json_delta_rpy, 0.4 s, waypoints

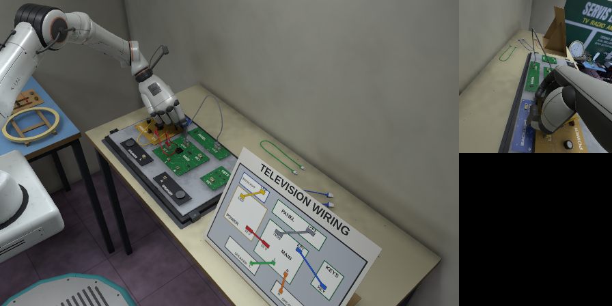R 717 181 55, 37 -9 -93, -21 -98 1, 10, tips 25 44 154, 25 89 156, 9 62 105, -14 57 93, -30 55 85. Base. Camera 105 -854 967, 47 58 -67, 78 -63 0

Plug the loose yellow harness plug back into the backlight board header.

{"arm": {"position": {"x": -0.6, "y": 6.6, "z": -8.2}, "rotation": {"roll": 0.1, "pitch": -0.1, "yaw": 0.2}, "grip": 0.08, "thumb": {"thumb_x": -0.3, "thumb_y": -0.8, "thumb_z": 0.2}, "index": {"index_x": -0.3, "index_y": 0.1, "index_z": 0.0}, "middle": {"middle_x": -0.2, "middle_y": 0.2, "middle_z": -0.6}, "little": {"little_x": 0.2, "little_y": 0.1, "little_z": 0.3}}, "base": {"forward": 0.0, "left": 0.1, "turn_left": 0.0}}
